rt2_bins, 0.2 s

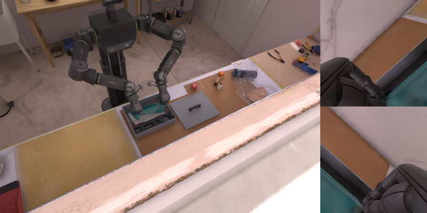R 579 -86 163, 0 3 -100, 100 -3 0, 0, tips 12 37 105, 19 41 105, 5 36 105, -11 38 102, -24 40 92. L 591 86 163, 0 -4 -100, -99 10 0, 0, tips 14 -30 106, 19 -42 105, 2 -38 106, -11 -38 102, -24 -40 92. Base. Camera 1197 -383 1248, -45 34 -83, 52 85 7

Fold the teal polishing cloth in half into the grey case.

0 124 128 142 128 128 128 255 128 128 128 128 128 128 128 128 128 128 128 128 128 128 128 124 129 142 128 128 128 255 128 128 128 128 128 128 128 128 128 128 128 128 128 128 128 128 128 128
